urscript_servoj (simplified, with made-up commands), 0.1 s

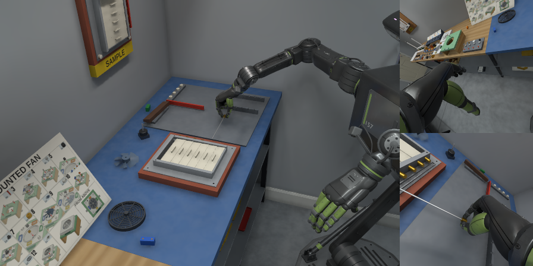R joints 105 97 -117 102 57 -55 61, 403 -569 868, 1 6 -100, 75 -66 -3, 0, tips 14 36 124, 16 57 125, 7 43 66, -10 40 58, -21 38 54. L joints 95 66 -71 124 74 -89 57, 441 250 1060, 0 0 -100, -100 0 0, 96, tips 15 12 123, 21 -106 124, 4 -106 125, -13 -107 122, -28 -104 102. Torso joints 381. Base. Camera 930 761 1744, -24 -79 -56, -95 31 -3
right: servoj([1.8322, 1.6846, -2.0428, 1.7863, 0.9872, -0.9618, 1.0636])
right: rq_move(255)
right: set_thumb([0.014, 0.036, 0.124])
right: set_index([0.016, 0.057, 0.125])
right: set_middle([0.007, 0.043, 0.066])
right: set_ring([-0.010, 0.040, 0.058])
right: set_little([-0.021, 0.038, 0.054])
left: servoj([1.6626, 1.1446, -1.2419, 2.1692, 1.2880, -1.5472, 0.9903])
left: rq_move(0)
left: set_thumb([0.015, 0.012, 0.123])
left: set_index([0.021, -0.106, 0.124])
left: set_middle([0.004, -0.106, 0.125])
left: set_ring([-0.013, -0.107, 0.122])
left: set_little([-0.028, -0.104, 0.102])
set_torso([0.381])
set_base([0.000, 0.000, 0.0000])

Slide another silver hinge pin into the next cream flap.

right: servoj([1.8193, 1.6574, -2.0563, 1.7949, 0.9399, -0.9852, 1.1475])
right: rq_move(254)
right: set_thumb([0.016, 0.047, 0.121])
right: set_index([0.018, 0.047, 0.122])
right: set_middle([0.007, 0.043, 0.065])
right: set_little([-0.020, 0.039, 0.054])
set_base([0.000, 0.000, -0.0002])
